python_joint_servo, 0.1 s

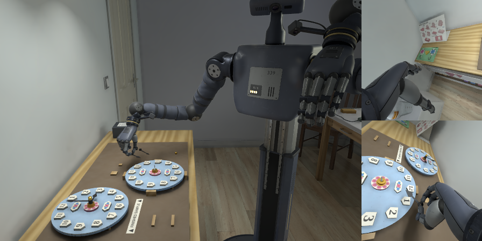R joints -16 35 37 99 65 -76 -37, 378 -507 91, -2 8 -100, 97 25 0, 3, tips 17 33 107, 19 58 108, 6 44 65, -11 42 57, -22 41 52. L joints 89 64 -55 122 76 -98 52, 475 268 456, 0 0 -100, -100 0 0, 96, tips 15 12 123, 21 -106 124, 4 -106 125, -12 -107 122, -28 -104 102. Torso joints 807. Base. Camera 1042 403 607, -71 -64 -30, -66 75 -2
right.servo_j([-0.283, 0.611, 0.647, 1.720, 1.126, -1.331, -0.653])
right.gripper.move(0.003)
right.move_thumb(0.017, 0.033, 0.107)
right.move_index(0.019, 0.058, 0.108)
right.move_middle(0.006, 0.044, 0.065)
right.move_ring(-0.011, 0.042, 0.057)
right.move_little(-0.022, 0.041, 0.052)
left.servo_j([1.547, 1.110, -0.953, 2.123, 1.332, -1.717, 0.906])
left.gripper.move(0.096)
left.move_thumb(0.015, 0.012, 0.123)
left.move_index(0.021, -0.106, 0.124)
left.move_middle(0.004, -0.106, 0.125)
left.move_ring(-0.012, -0.107, 0.122)
left.move_little(-0.028, -0.104, 0.102)
torso.move(0.807)
base.move(0.000, 0.000, 0.000)

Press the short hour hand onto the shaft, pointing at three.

right.servo_j([-0.250, 0.674, 0.584, 1.654, 1.271, -1.422, -0.901])
right.gripper.move(0.000)
right.move_thumb(0.017, 0.035, 0.106)
right.move_index(0.020, 0.054, 0.106)
right.move_ring(-0.010, 0.042, 0.057)
right.move_little(-0.021, 0.041, 0.052)
